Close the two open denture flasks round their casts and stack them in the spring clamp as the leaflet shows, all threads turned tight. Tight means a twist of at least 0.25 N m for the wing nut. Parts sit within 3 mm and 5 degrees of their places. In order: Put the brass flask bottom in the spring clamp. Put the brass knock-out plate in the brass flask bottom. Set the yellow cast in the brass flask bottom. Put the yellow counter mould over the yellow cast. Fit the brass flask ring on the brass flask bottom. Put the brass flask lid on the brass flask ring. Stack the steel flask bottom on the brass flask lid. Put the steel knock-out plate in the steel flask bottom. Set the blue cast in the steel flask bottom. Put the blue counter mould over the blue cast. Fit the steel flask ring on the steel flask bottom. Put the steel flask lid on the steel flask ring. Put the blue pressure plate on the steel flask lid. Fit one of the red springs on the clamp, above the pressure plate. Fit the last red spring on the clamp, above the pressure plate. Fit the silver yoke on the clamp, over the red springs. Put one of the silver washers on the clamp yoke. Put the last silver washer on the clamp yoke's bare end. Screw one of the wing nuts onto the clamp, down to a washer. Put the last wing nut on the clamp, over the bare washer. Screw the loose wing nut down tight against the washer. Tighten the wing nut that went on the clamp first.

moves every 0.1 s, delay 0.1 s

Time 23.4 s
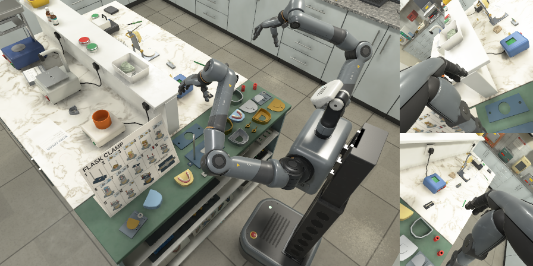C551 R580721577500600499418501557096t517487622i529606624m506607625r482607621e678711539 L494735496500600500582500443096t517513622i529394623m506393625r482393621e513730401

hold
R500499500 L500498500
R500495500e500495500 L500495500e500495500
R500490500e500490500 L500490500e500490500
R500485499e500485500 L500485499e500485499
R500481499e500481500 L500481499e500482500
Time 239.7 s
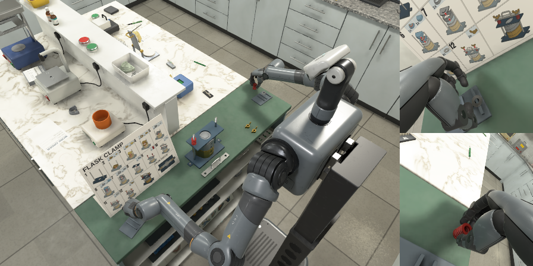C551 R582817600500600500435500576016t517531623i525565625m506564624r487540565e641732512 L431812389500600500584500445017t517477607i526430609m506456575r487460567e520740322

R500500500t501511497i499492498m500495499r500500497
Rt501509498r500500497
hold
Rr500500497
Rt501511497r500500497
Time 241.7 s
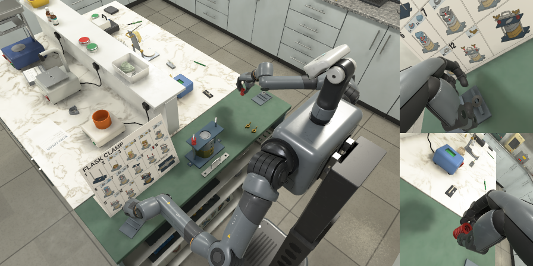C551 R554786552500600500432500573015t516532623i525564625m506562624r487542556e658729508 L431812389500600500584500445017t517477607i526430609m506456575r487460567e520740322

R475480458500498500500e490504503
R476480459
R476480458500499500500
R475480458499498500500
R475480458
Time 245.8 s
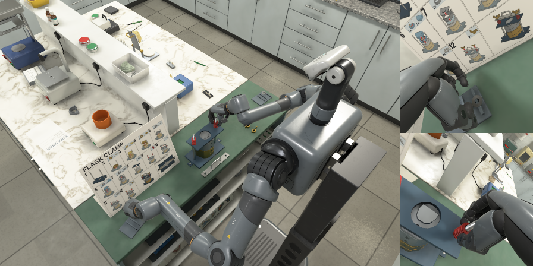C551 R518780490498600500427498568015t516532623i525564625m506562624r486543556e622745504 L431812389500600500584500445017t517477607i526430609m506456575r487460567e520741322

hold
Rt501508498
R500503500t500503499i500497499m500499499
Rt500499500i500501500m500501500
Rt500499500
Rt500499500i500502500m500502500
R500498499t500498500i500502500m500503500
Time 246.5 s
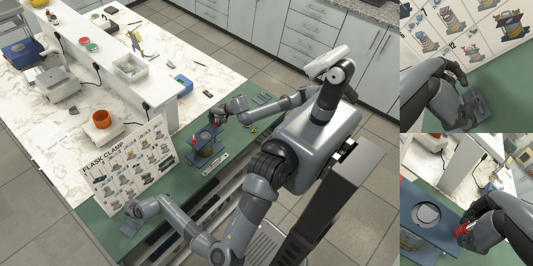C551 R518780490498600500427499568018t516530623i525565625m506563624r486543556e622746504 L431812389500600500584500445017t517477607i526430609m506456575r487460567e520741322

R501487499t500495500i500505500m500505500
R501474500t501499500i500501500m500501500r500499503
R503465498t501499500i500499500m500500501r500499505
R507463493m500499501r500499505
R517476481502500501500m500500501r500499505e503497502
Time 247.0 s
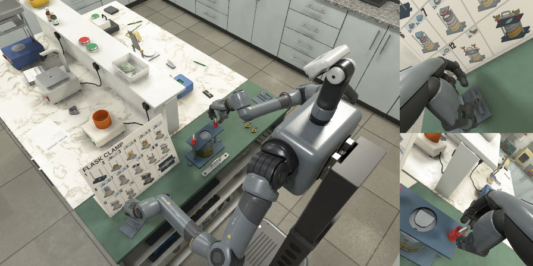C551 R519769489498600500427499568023t517527623i525567625m506566624r487542560e620744505 L431812389500600500584500445017t517477607i526430609m506456575r487460567e520741322

R526494470504500503500r500499505e513503498
R522514465505500504500r500499504
R511530465505500504500r500499503
R499540469505500504500
R491545473504500504500
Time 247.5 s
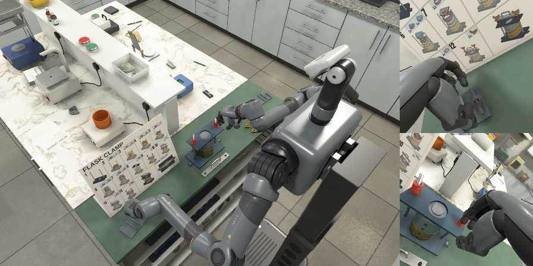C551 R527773474492599508428489568023t517527623i525567625m506566625r487540566e624749500 L432812389500600500584500445017t517477607i526430609m506456575r487460567e520740322

R488546475504500504500e492513484
R488545476504499504500e490511485
R489542477504499504500e489511483
R490540479503500504500e489512482
R492533483503500503500e490509485
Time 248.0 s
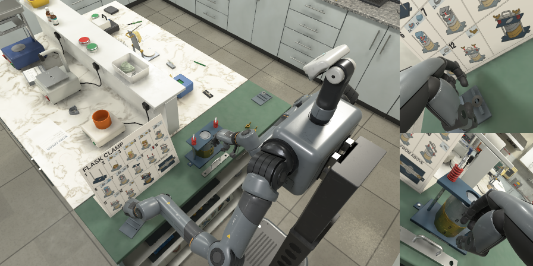C551 R521796461484598516428478566023t517527623i525567625m506566625r487540566e618756491 L431812389500600500584500445017t517477607i526430609m506456575r487460567e520741322

R494524487502500502500
R496513493 L500500500
R499504498500500501500
hold
hold
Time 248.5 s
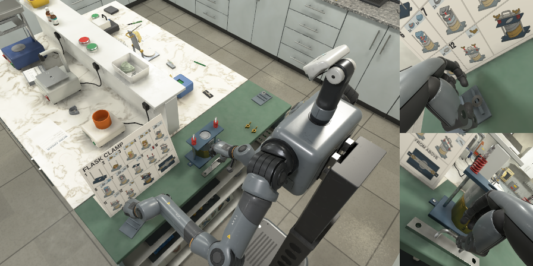C551 R518805456481597518429474566023t517527623i525567625m506566625r487540566e616758488 L431813389500600500584500445017t517477607i526430609m506456575r487460567e520740322

hold
hold
R501508500
R502515499
R501516500
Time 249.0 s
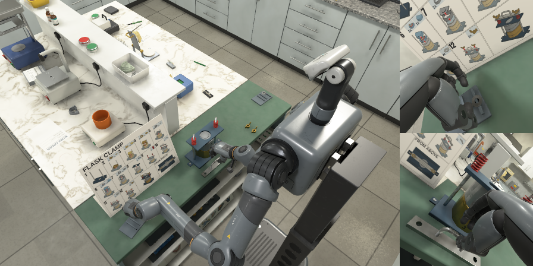C551 R519808456482597518429474566023t517527623i525567625m506566625r487540566e617758487 L431813389500600500584500445017t517477607i526430609m506456575r487460567e520741322

R499514502
R498509502
hold
hold
Rt500501501i500497500m500497500
Rt500503501i500495500m500495500
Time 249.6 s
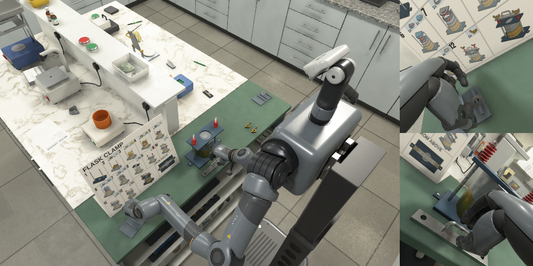C551 R518812456481597518429474566023t517527623i525566625m506566625r487540566e617758486 L431813389500600500584500445017t517477607i526430609m506456575r487460567e520741322

Rt500504500m500495500
Rt500505500i500495500m500495500
Rt500505500i500495500m500495500
Rt500504500i500495500m500495500
Rt500505500i499495500m500494500
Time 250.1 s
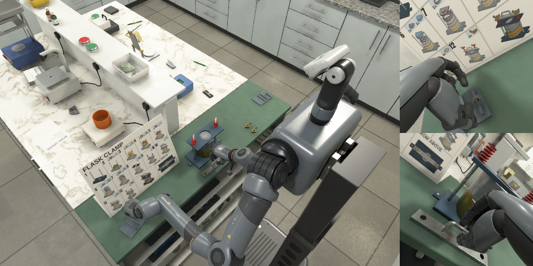C551 R518812457481597518429474566009t517533624i525559625m506558625r487540566e617758486 L431813389500600500584500445017t517477607i526430609m506456575r487460567e520741322

Rt500505500i499495500m500494500
Rt500501500i499494500m500499500
Rt500505498i500497499m500497498
Rt501513495i500495497m500494496r500500498
Rt502520493i499492496m500490495r500500497
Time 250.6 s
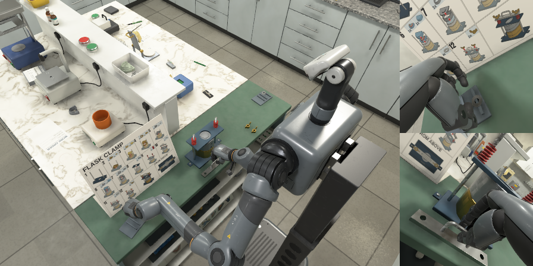C551 R518812457481597518429474566004t517535624i524555625m506555625r487540566e617758486 L431813389500600500584500445017t517477607i526430609m506456575r487460567e520741322

Rt502520493i499491496m500490495
Rr500500497
Ri499490496m500490495r500500497
hold
Rr500500497
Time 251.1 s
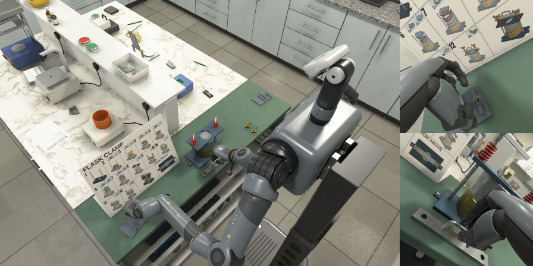C551 R518812457481597518429474566001t517537623i524555625m506554625r487540561e617758486 L431813389500600500584500445017t517477607i526430609m506456575r487460567e520741322

hold
hold
R500497499r500501498
hold
hold
R501498500t503518493r500501499
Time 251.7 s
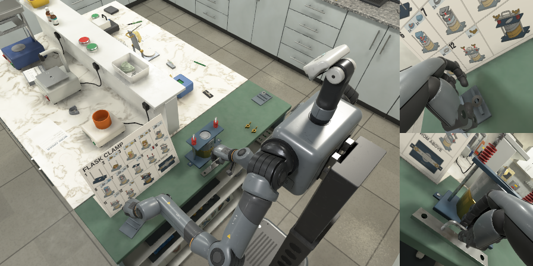C551 R518812456481597518429474566001t517537623i524555625m506554625r487541558e616759486 L431813389500600500584500445017t517477607i526430609m506456575r487460567e520740322

hold
hold
R501485500r500501499e499497505
R500470501e499495508
R497456504e498494510
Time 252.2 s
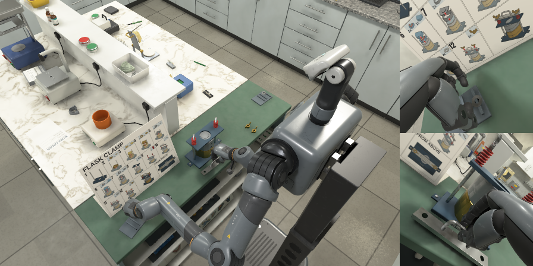C551 R518806457481597518429474566001t517537623i524555625m506554624r486543557e616757488 L431813389500600500584500445017t517477607i526430609m506456575r487460567e520740322

R496450507500499500500e496493511
R495446509e494492511
R494446509500499500500e492491510
R494445510500499500500e489490510
R494445510500499500500e487490510
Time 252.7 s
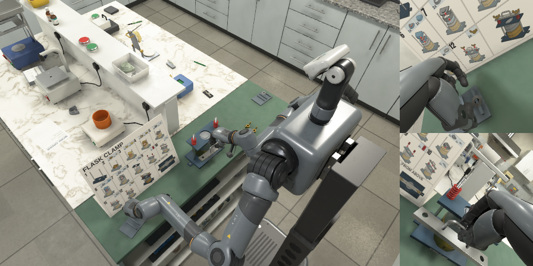C551 R515778461481597517428474564001t517537623i524555625m506554624r486543557e613753493 L431813389500600500584500445017t517477607i526430609m506456575r487460567e520740322

R494445511500499500500e485490509
R492447513500499500500e484489508
R488457520500499501500e487488509
R484470526500499501500e491488511
R484488527500499500500
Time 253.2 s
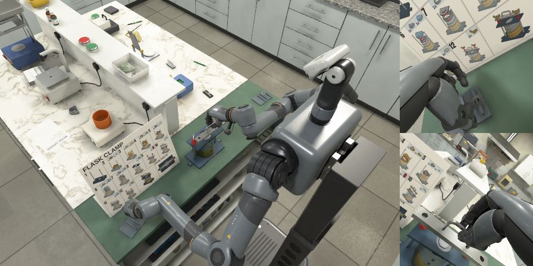C551 R510755471480597517427474563001t517537623i524555625m506554624r486543557e606747498 L431813389500600500584500445017t517477607i526430609m506456575r487460567e520741322

R486501522
R492504513
hold
hold
hold
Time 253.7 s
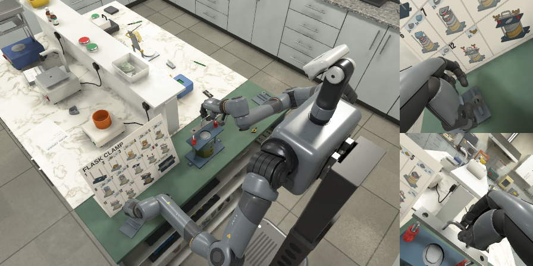C551 R506756477480597517426474563001t517537623i524555625m506554624r486543557e606746500 L431813389500600500584500445017t517477607i526430609m506456575r487460567e520741322

hold
hold
R500500500
R501500500
hold
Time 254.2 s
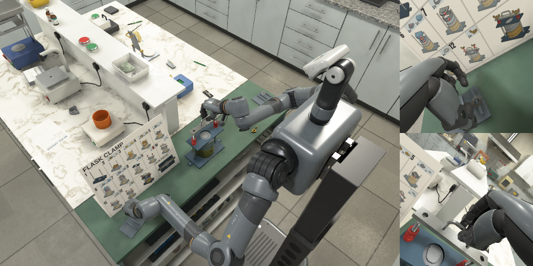C551 R506756477480597517427474563001t517537623i524555625m506554624r486543557e606746500 L431813389500600500584500445017t517477607i526430609m506456575r487460567e520741322

hold
R500499500t501518493m500492496
R500499500
R500500500500499500500
R499502499500498500500
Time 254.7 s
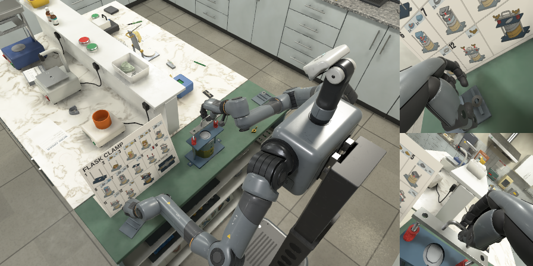C551 R505756477480597517426474562001t517537623i524555625m506554624r486543557e607746500 L431813389500600500584500445017t517477607i526430609m506456575r487460567e520741322

R499503499501498499500
R499504499501498499500
R499504499
R500505500500499500500
R500504500
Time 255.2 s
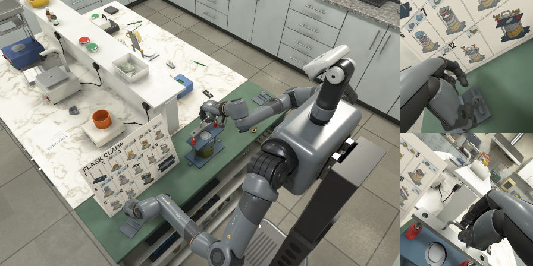C551 R505759477480597517424474560001t517537623i524555625m506554625r486543557e607746500 L431813389500600500584500445017t517477607i526430609m506456575r487460567e520741322

R501504500
R501504500
R501504500
hold
hold
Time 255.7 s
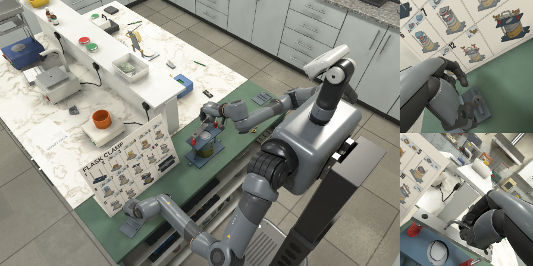C551 R505761477480597517424474560000t516542622i524552624m506551623r486543557e608747500 L431813389500600500584500445017t517477607i526430609m506456575r487460567e520741322

hold
hold
hold
R501498499t503512496i499491497
hold
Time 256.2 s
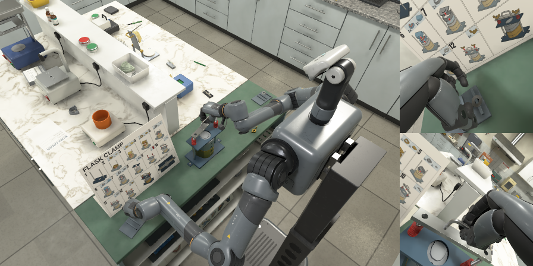C551 R505761477480597517424474560000t516542622i524552624m506551623r486543557e608747500 L431813389500600500584500445017t517477607i526430609m506456575r487460567e520741322

hold
Rt502514495i499491496m500494498
hold
hold
R500495500
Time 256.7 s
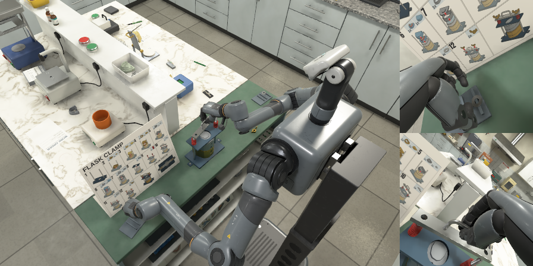C551 R505761477480597517424474560000t516542622i524551624m506550624r486543557e608747500 L431813389500600500584500445017t517477607i526430609m506456575r487460567e520741322

R500492500
R501490500
R501490500i499491496m500493496
R501493499t503515494e497496503
hold
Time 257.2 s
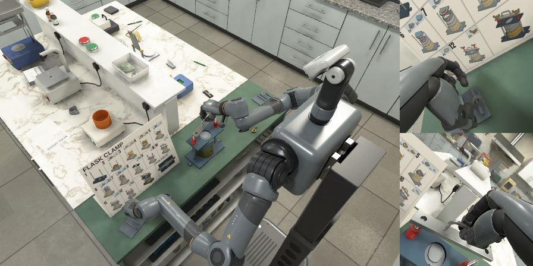C551 R505758477480597517424474560000t516542622i524551624m506550623r486543557e607746500 L431813389500600500584500445017t517477607i526430609m506456575r487460567e520741322

hold
R500498500499501500500
R500500500497505500500
R500503501494509500500
R500505501494510500500
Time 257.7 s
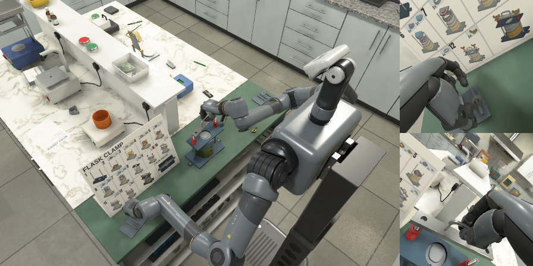C551 R505759477481597514428477566000t516542622i524551624m506549623r486543557e606747499 L431813389500600500584500445017t517477607i526430609m506456575r487460567e520741322

R501504500495509500500
R501504500497505500500
R501504500499502500500
R500503500
R500502500
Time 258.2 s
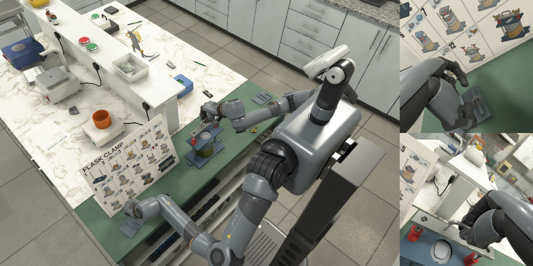C551 R505761477483598510434481573000t516542622i524551624m506549623r486543557e605749496 L431813389500600500584500445017t517477607i526430609m506456575r487460567e520741322

R501503500
R501503499
R501502499i499493497
hold
hold
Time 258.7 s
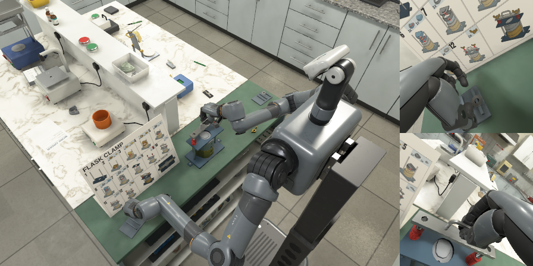C551 R505763477483598510434481573000t516542622i524551624m506549623r486543557e606749496 L431813389500600500584500445017t517477607i526430609m506456575r487460567e520741322

R501496501
R501492501
R500490500
R500490499
R501493499
